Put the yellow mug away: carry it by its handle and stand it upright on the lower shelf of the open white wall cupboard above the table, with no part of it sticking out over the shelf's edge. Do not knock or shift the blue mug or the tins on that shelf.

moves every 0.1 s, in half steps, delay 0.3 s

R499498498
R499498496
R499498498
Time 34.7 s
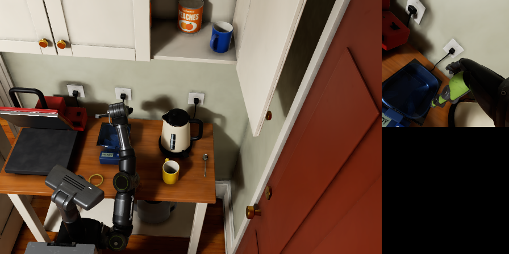C549 R437816533500600500500500600083t516498613i525600610m507602614r489602610l471598591e454818448

R498500501e508494500
Re517490496
Re524486494
Re524484494
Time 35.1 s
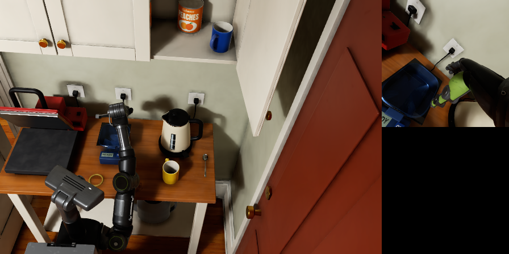C549 R436817533500600500500500600083t516498613i525600610m507602614r489602610l471598591e455818448

Re526482494
Re526480494
Re529480493
Re529478493
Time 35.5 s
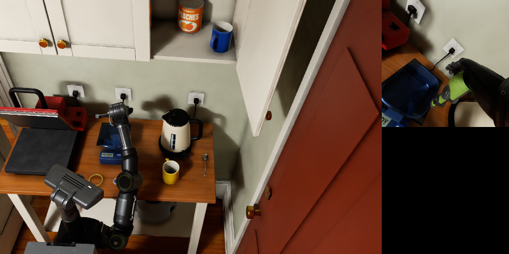C549 R437816533500600500500500600083t516498613i525600610m507602614r489602610l471598591e458816447

Re529476493
Re527474492
Re527472492
Re526472494
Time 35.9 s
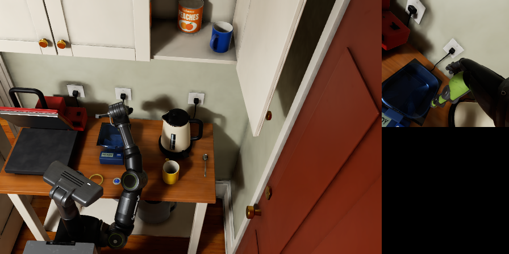C549 R437816533500600500500500600083t516498613i525600610m507602614r489602610l471598591e463812446

R498500500e528470495
Re526468494
Re526468494
Re524468496
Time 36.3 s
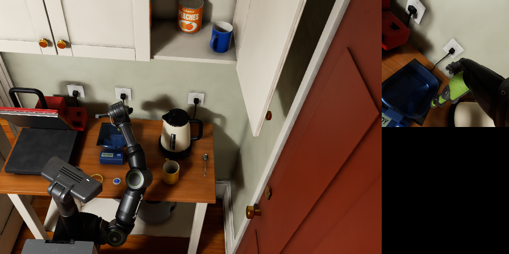C549 R437816533500600500500500600083t516498613i525600610m507602614r489602610l471598591e470805445

Re524466496
Re522464495
Re519464497
Re519466497
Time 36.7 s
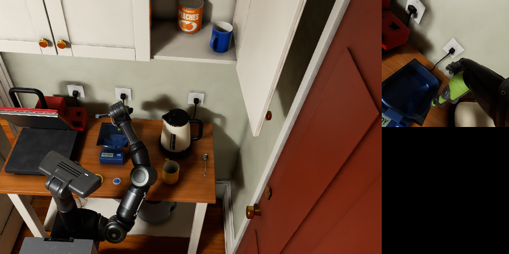C549 R437817533500600500500500600083t516498613i525600610m507602614r489602610l471598591e474800444

Re517466498
Re515466498
Re515466499
Re515466499
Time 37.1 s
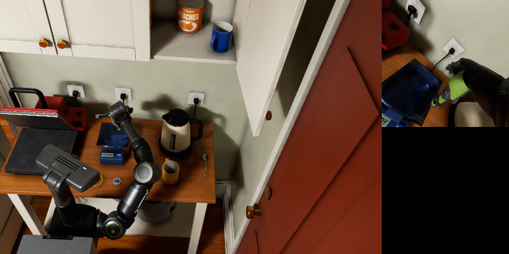C549 R437817533500600500500500600083t516498613i525600610m507602614r489602610l471598591e478793443

Re513464499
Re513466499
R497498497e510466500
Re510466500
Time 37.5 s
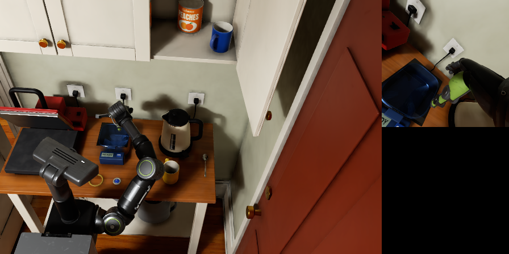C549 R437817533500600500500500600083t516498613i525600610m507602614r489602610l471598591e481786443

Re510466502
Re510464502
Re508462502
Re505464503
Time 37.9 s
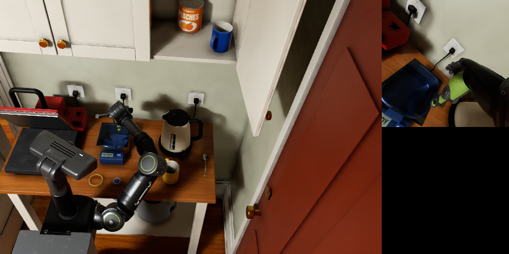C549 R437817533500600500500500600083t516498613i525600610m507602614r489602610l471598591e483779443

Re505466503
Re505466503
Re505466503
Re505466505
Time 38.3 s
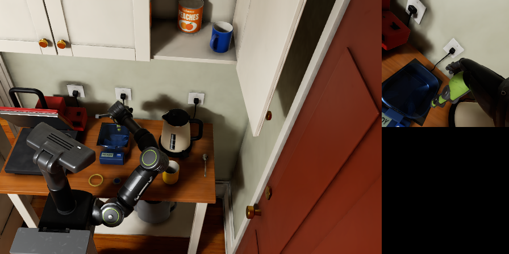C549 R437817533500600500500500600083t516498613i525600610m507602614r489602610l471598591e485770444

Re503464505
Re502464507
Re502464507
Re500466506
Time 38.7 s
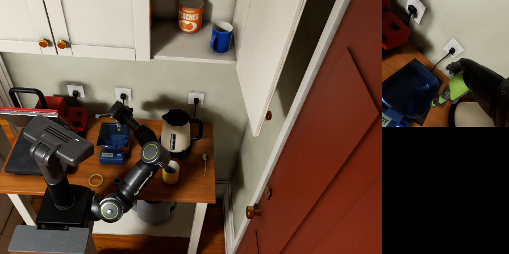C549 R437817533500600500500500600083t516498613i525600610m507602614r489602610l471598591e486763445

Re500470506
R496496499e500476506
Re501478504
Re499480504
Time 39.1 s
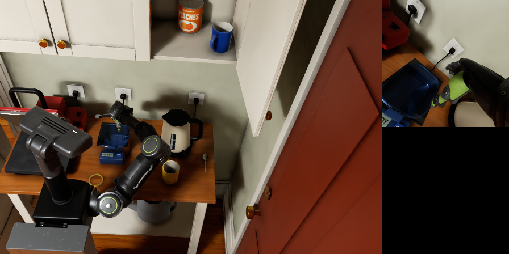C549 R437817533500600500500500600083t516498613i525600610m507602614r489602610l471598591e486758446

Re499480504
Re499482504
R499496498e500484502
Re500488502
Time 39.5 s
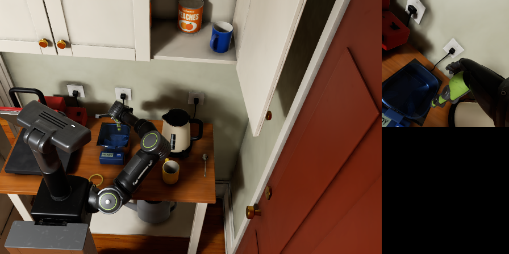C549 R436817533500600500500500600083t516498613i525600610m507602614r489602610l471598591e486753447

hold
Re500492502
hold
hold
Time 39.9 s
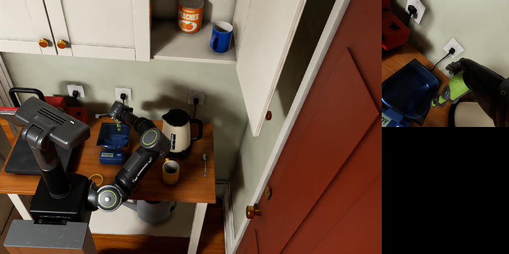C549 R437816533500600500500500600083t516498613i525600610m507602614r489602610l471598591e485750448

hold
hold
hold
hold
Rr499487503l500496502
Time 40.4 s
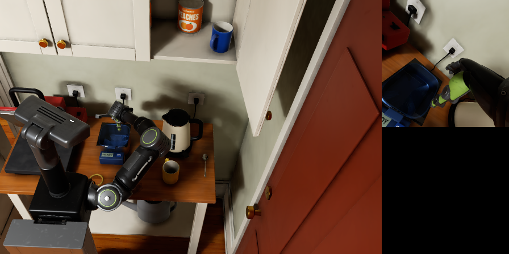C549 R437816533500600500500500600083t516498613i525600610m507602614r489602610l471598591e485749448

Rr498460496l501477506
Ri501500500r499446474l503454494
Rr500463455l504453471
Rr501486460l502472465
Rr501500482l500493475
Rr501499495l500501490
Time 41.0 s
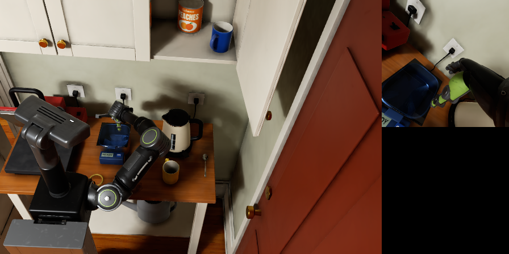C549 R437816533500600500500500600083t516498613i526600610m507602614r487551596l473560592e485749448

Rt500502500i500499500m500498500r500500497l500501495
R508500494499506498500t500507500i500494502m500493500
R520504486495516495500t500512500i500490503m500488500l500500499
R536506478492526492500t500511500m500488500r500500499
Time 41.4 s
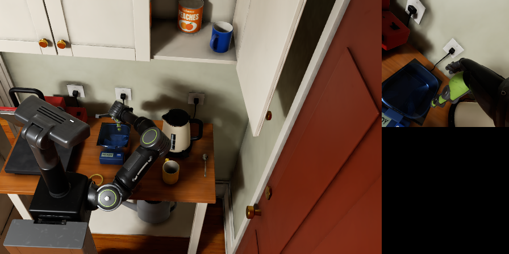C549 R437816533500600500500500600083t516498613i526600610m507602614r488546567l474544560e485749448

R546506474492530492500t500511500i500491502m500488500
R552508472490534491500t500511500i500489502m500488500
R555508468490538489500t500510500i500488501m500488500
R558508467490540489500t500509500i500489501m500488500
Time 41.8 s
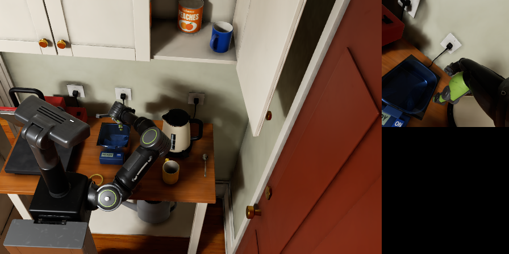C549 R441817531502600497509503600066t516509614i526591612m506591614r488546564l474544558e486748447

R558508465490540489500t500509500i500491500m500495500
R558508465490540489500t500504500i500499500
R559508463491540487500t501514496i499496500m500492498r500500499l500500499
R559506463493538488500t500502500i500499500m500498500r500501500l501500500
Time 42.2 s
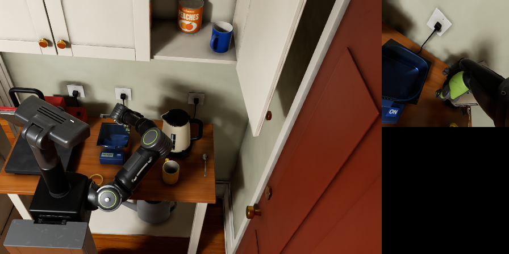C549 R452819525507599490534507594040t516520614i526578614m506576614r488546564l474544558e487747445

R559506461493540488500t500501500i500498500r500500501
R560508459493540488500t501508498i500495500m500496499r500500499
R559508461493540486500t500499500i500499500m500501500r500499500
R557506461495538486500i500501500r500499500l499500500
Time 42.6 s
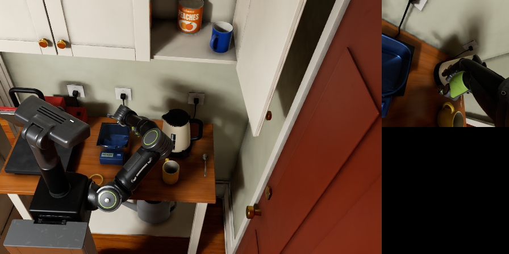C549 R465821518510598482559509580024t517531612i526574614m506570614r488546563l474544558e488746444

R557506461495538488500r500500501
R553506462495536488500i500501500
R546506466495532488500
R536502472496524491500
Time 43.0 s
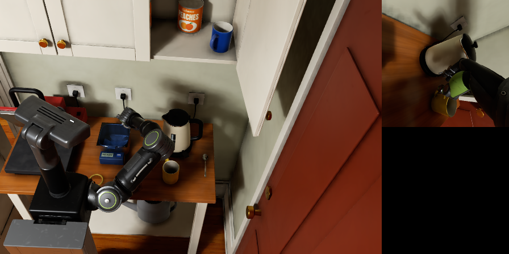C549 R479823510513596474581505558025t516530613i526571614m507571614r488546564l474544558e489746442

R526502478498518493500
R516500485499512496500
hold
hold
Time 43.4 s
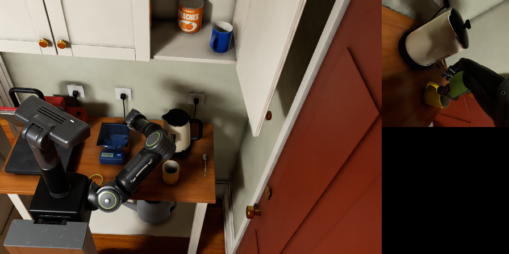C549 R487824504513594469591501542026t516528613i525570614m507572614r488546564l474544558e490747442

hold
hold
hold
R496498499
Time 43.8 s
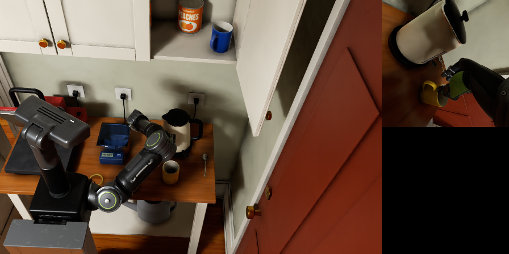C549 R489824502513594468593500537027t516528613i525570614m507572614r488546564l474544558e490747442

hold
R496496499
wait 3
R506516491
R516532485500502500500
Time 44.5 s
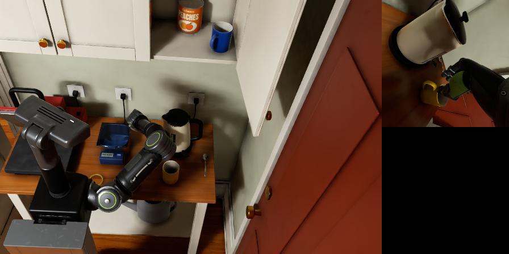C549 R489824502513594468593500537027t516528613i525570614m507572614r488546564l474544558e490747442

R523546481
R525548483
R518550486
R509550490
R503542495
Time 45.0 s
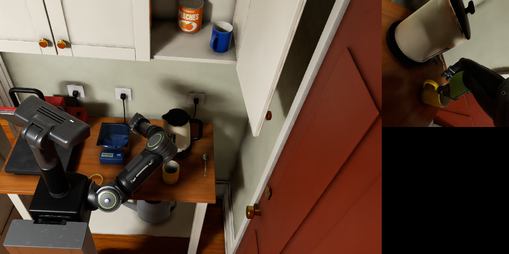C549 R493831500513594468593500536027t516528613i525570614m507572614r488546564l474544558e492750441

R500534500
R498518500
hold
hold
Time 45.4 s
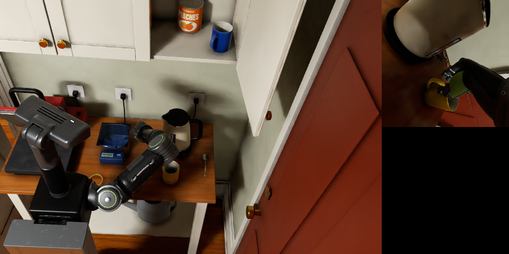C549 R495840499513594468593500536027t516528613i525570614m507572614r488546564l474544558e492753444

hold
hold
R498498500500502500500t500501500i500497499m500498500
Rt500504500i500494499m500496500
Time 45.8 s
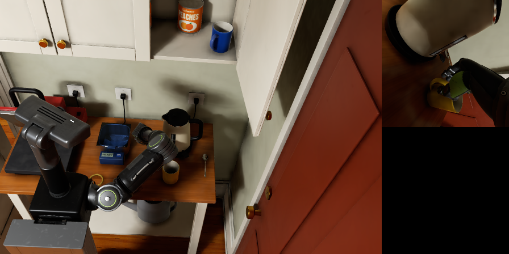C549 R495842499513594468593500536027t516528613i525570614m507572614r488546564l474544558e492753444

R498498501i500495499m500495500
R498498500500498500500m500495500
R493498496500490500500t500503500m500495500
R487498493500482500500t500503500e514500487
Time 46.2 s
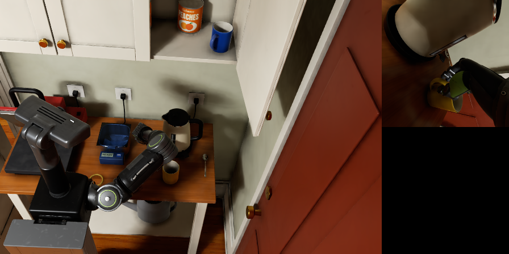C549 R495842499512594468593500536020t516530613i525564613m506569614r488546564l474544558e492753444

R482498491500474500500t500503501
R480498489500468500500t500503501
R479500486500462500500t500504499i500497500m500498499r500500499
R479500485500462500500t500502500i501503501m500499500
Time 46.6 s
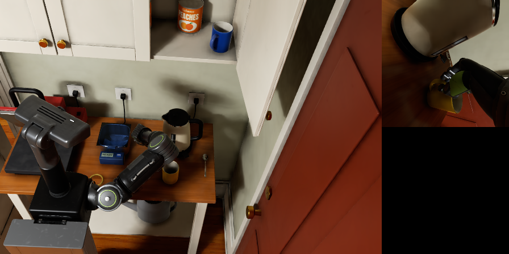C549 R494842498515594469590500543012t516534613i525561612m506564614r488546564l474544558e493753443

R480498483500462500500i501504501
R482498483500462500500
R482498481500460500500
R482498479500460500500i500499500
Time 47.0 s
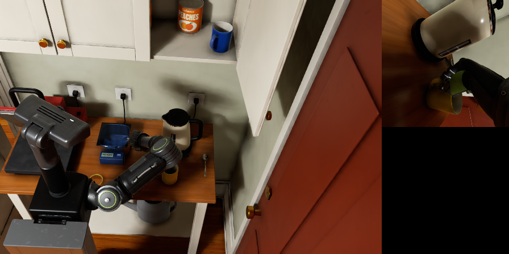C549 R490842496523594474574500567011t516536614i526563613m507564615r488546563l474544558e497751437

R485500478500462500500i500499500
R485500478500462500500
R487500478500462500500e523508448
R487498478500460500500e517498449
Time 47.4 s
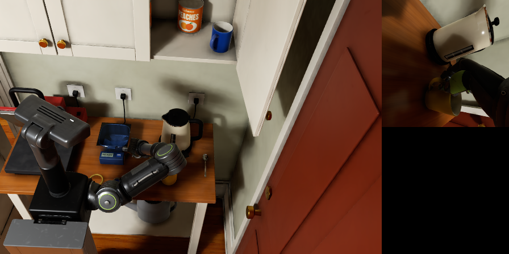C549 R487842493528594481556500583012t516536614i526564613m507564615r488546563l474544558e500751431

R489500479500460500500t500501499i499499500m501499499e502476459
R491498477500460500500e482450473
R493498478500464500500e471438483
R495498478500466500500e460434494
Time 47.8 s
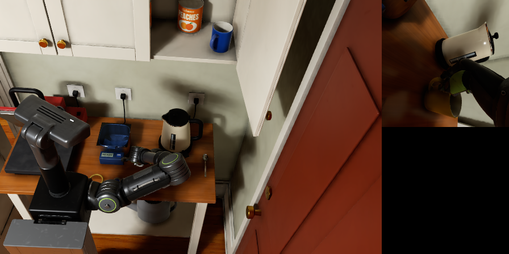C549 R485842488533594491528500596011t516536614i526564613m507564614r488546563l474544558e504750420

R497500481500472500500i500498500e460440503
R498500483500478500500t500504499m499499500e464454505
R499498489500486500500t501509497i500496499m499497499r500500498l501500498e478474505
Rt501515495i499493499m499494498e491490502
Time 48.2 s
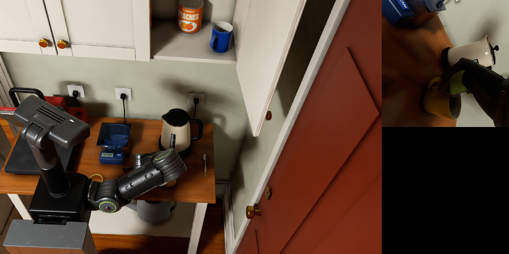C549 R484842485534594498507500600011t517536613i525564613m508563614r488546563l474544558e499741418

Rt501515494i499493498r500500498l501500498
Ri499492498m499493497r500500498l500500498
Rt501511496i499495499m500496498r500500498l500500498
Rt501508497i500499500m500498499r500500498l500500498
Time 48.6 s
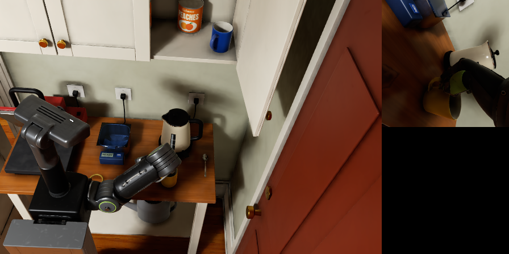C549 R484842483534594501498500600008t516538613i525563613m507562614r488546561l475544556e494735419

Rt501506498m500499500
Rt500502500i500499500m500499500r500500501l500500501
Rt500499500i500499500m500499500e490492506
Rt500499500i499500500m500501500
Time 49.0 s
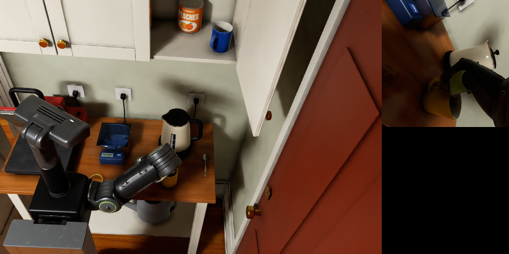C549 R484842483534594501498500600009t516537613i525563613m507562613r488546559l474544554e494735419

R498498500t500498499i500501500m500502499
Ri500502500m500503499
Rt500495500i500507501m500506500
Rt500493500i500512501m500507501r500500502l500500501
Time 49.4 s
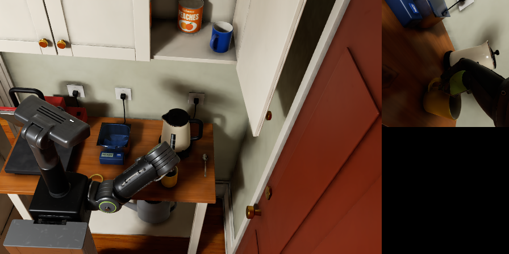C549 R484842483534594501498500600011t516535613i525563613m507563614r488546560l474544555e493734419

Rt500495501
Ri501505501r500500502l500500502
Ri501502500r500500502l500500502
R498490500m500501500
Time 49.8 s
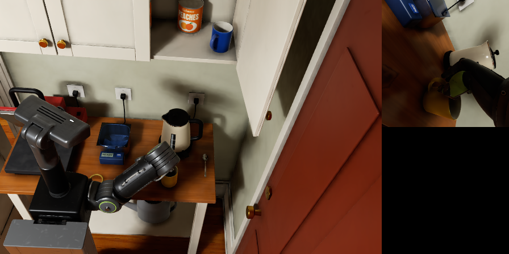C549 R484842483534594501498500600023t516530613i525569614m507570614r488546561l474544556e493734419

R498480500500504500500e470472503
R499460504500516500500e436446515
R495450511500528500500e410436523
R485456529505524503500e433460522
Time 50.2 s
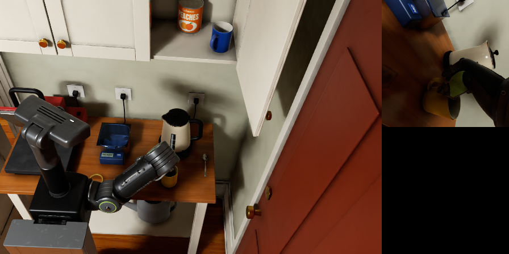C549 R484840483534594501499500600027t516528614i526572614m507571614r488546564l474544558e493733419

R474476545511514507500e478494521
R471486561520508511500
R471492567525508515500
R472492563531508518500
